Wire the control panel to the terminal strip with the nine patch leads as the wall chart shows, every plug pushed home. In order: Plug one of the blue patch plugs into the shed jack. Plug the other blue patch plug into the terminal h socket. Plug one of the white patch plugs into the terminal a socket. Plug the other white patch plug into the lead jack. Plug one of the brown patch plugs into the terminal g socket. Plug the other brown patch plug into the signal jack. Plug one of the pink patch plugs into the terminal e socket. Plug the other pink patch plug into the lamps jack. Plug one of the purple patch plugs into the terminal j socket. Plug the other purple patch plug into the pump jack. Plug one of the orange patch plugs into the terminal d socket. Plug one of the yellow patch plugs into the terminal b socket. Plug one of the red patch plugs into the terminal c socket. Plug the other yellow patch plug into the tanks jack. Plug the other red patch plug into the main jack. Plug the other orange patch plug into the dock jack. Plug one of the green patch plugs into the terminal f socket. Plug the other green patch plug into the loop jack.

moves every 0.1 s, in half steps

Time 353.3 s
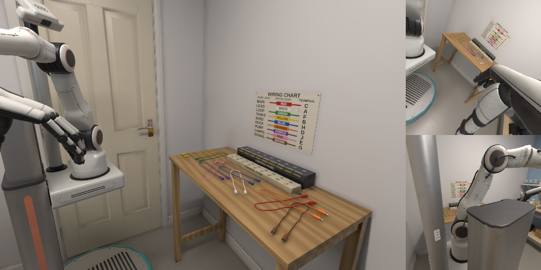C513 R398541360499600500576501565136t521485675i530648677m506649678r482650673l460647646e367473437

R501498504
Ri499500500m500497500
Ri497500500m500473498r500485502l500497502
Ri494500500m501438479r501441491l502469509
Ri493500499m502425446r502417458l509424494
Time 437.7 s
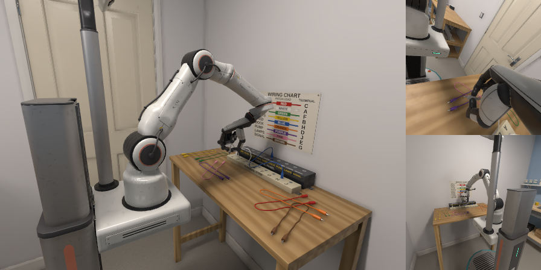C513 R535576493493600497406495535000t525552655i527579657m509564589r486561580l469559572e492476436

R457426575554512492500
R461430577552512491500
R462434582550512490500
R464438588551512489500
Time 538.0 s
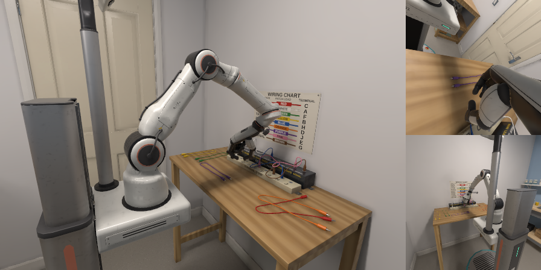C513 R550590492509599511404506528007t525546655i525587657m509562606r486557594l469555585e497478433

R436514513452464499500
R434514512453466497500
R433516511453466493500
R429520509454464491500
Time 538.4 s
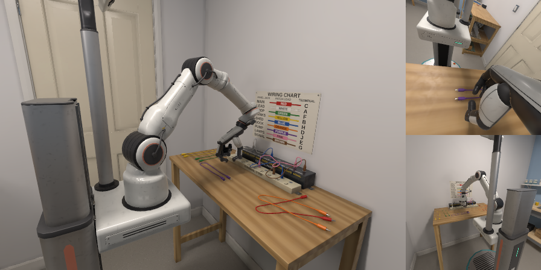C513 R536593493515597478401514498007t525546655i525587657m509562606r486557594l469555585e493482447

R428526508456466492500
R432538504460470492500
R444550497466474494500
R467552489480486498500
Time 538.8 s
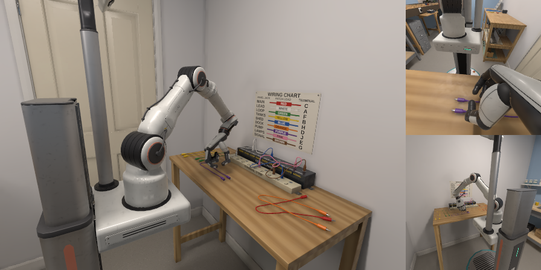C513 R524602493526586457405516473007t525546655i525587657m509562606r486557594l469555585e488488461

R492542486
R503524488502500501500
hold
hold
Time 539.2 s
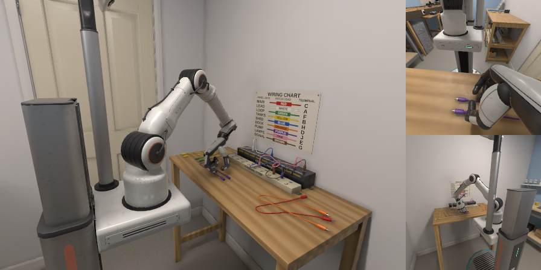C513 R524607491527586456405515472007t525546655i525587657m509562606r486557594l469555585e488491463

hold
R506504483500490500500
R512512468498480499500
R513516463497480498500
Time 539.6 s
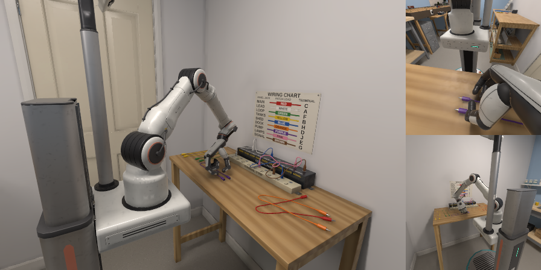C513 R526609487531586458408515464007t525546655i525587657m509562606r486557594l469555585e488490462

R509518470497482498500
R506520483498488499500
R502522489
R501516494
